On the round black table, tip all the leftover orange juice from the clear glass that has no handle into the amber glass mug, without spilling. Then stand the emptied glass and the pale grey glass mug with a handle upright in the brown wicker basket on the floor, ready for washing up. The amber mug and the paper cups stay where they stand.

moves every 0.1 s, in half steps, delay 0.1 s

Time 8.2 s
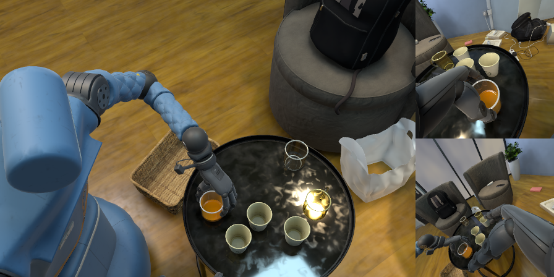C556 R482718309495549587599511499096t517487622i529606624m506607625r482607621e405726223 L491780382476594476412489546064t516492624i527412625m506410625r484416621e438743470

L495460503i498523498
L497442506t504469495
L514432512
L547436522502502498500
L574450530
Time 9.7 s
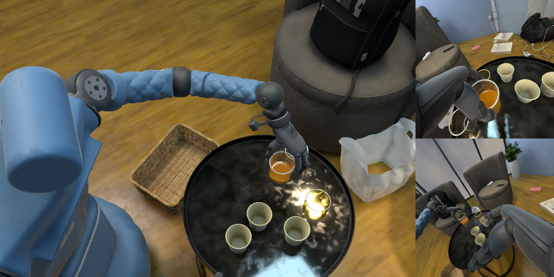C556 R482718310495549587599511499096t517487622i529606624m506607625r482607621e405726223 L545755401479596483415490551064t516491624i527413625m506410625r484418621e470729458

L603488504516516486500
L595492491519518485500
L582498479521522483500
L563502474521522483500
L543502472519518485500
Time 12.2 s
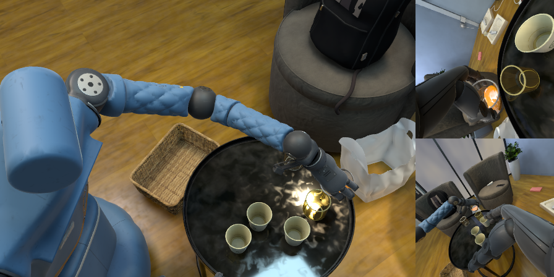C556 R482718309495549587599511499096t517487622i529606624m506607625r482607621e404726223 L579762389544580541443489582064t518492624i527412625m506411625r484418621e485725435

L491500493513510480500t501469495
L491500494513510480500
L491498494511510480500
L491500494511510480500
L491498494511508480500
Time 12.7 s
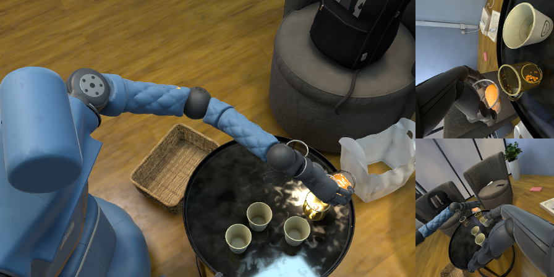C556 R482718309495549587599511499096t517487622i529606623m506607625r482607621e404726223 L578763386562564545449489585064t517492624i527413625m506411625r484418621e481729439

L491500494511508480500e491512507
L491498494509510479500
L491498494509510479500
L490496496509508479500
L490498496509508479500
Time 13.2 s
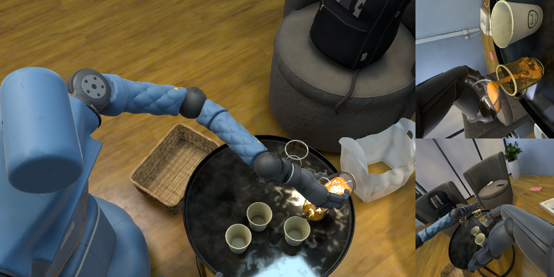C556 R482718309495549587599511499096t517487622i529606624m506607625r482607621e405726223 L576763385577546544455490589064t517492624i527413625m506411625r484418621e477733442

L490498496510510477500
L490498496510510477500
L490498496508508477500
L488498496508510473500
L486498496509512471500
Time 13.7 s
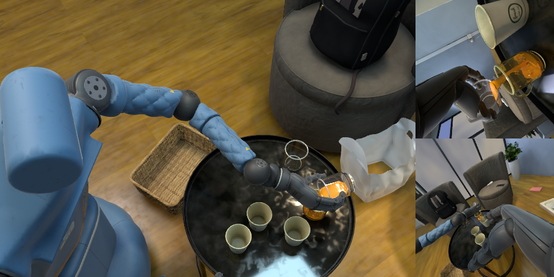C556 R482718309495549587599511499096t517487622i529606623m506607625r482607621e405726223 L574762384588525540460492592064t517492624i527413625m506411625r484418621e472739444

L486498498509512469500
L486498498509512469500
L488498498508510475500
L492496499505508481500
L494496499504504488500
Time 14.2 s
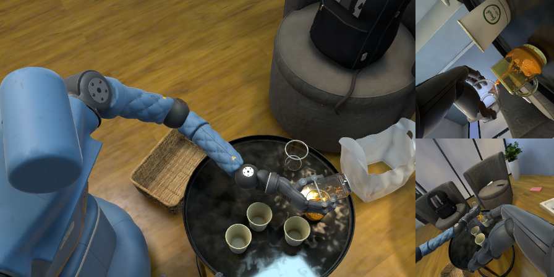C556 R482718309495549587599511499096t517487622i529606624m506607625r482607621e405726223 L571762382595498531469495595064t517492624i527413625m506411625r484418621e463748443

hold
L498494502500500498500t503469496
hold
hold
hold
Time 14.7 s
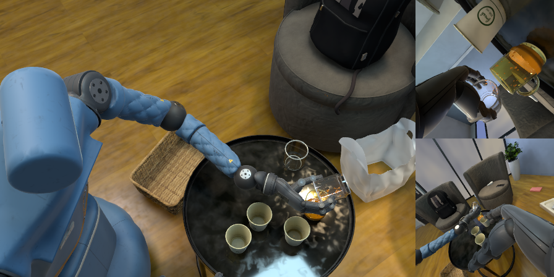C556 R482718309495549587599511499096t517487622i529606624m506607625r482607621e405726223 L571762382596492528471495596064t517492624i527413625m506411625r484418621e461749443

hold
hold
hold
hold
hold
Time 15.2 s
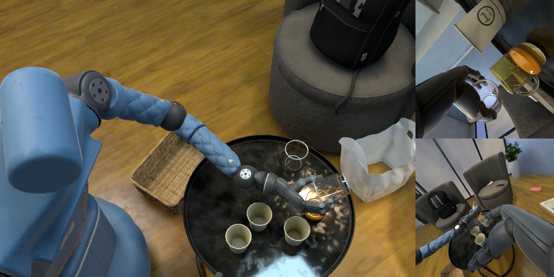C556 R482718309495549587599511499096t517487622i529606623m506607625r482607621e405726223 L571762382596492529471495596064t517492624i527413625m506411625r484418621e461749443

L502492502497498504500
L504488503494494509500
L507486505493490517500
L511484506492488525500t504468495i498522498
L513484506489488529500
